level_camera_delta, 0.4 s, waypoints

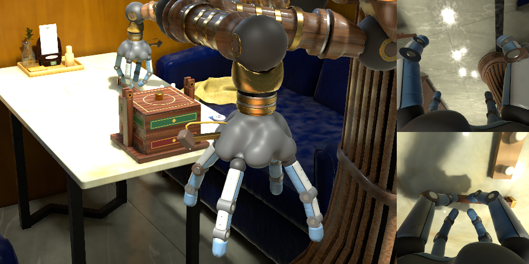R -242 841 2475, -7 99 12, -24 10 -97, 40, tips 0 -30 179, 30 0 179, 0 30 179, -30 0 179. L 94 537 928, 0 100 0, -88 1 47, 195, tips 0 110 179, 110 0 179, 0 -110 179, -110 0 179. Base. Camera 895, 1 39 92, 100 -2 0

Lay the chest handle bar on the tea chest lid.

R501531500500500500501i500500500m500500500r500500500 L500500500 B500500500
